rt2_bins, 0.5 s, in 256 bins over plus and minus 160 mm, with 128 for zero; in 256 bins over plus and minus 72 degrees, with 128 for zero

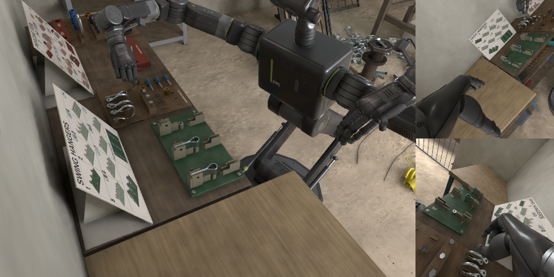R 536 -347 158, 1 10 -99, 28 96 10, 8, tips 15 31 124, 16 64 126, 6 43 74, -10 40 66, -21 39 60. L 326 366 311, 0 0 -100, -87 49 0, 96, tips 15 12 123, 21 -106 124, 4 -106 125, -13 -107 122, -28 -104 102. Base. Camera 999 546 861, -48 -52 -71, -75 67 2

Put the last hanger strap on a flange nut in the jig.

0 133 45 85 129 127 129 235 128 128 128 128 128 128 128 128 128 128 128 128 128 128 128 128 128 128 128 128 128 0 128 128 128 128 128 128 128 128 128 128 128 128 128 128 128 128 128 128
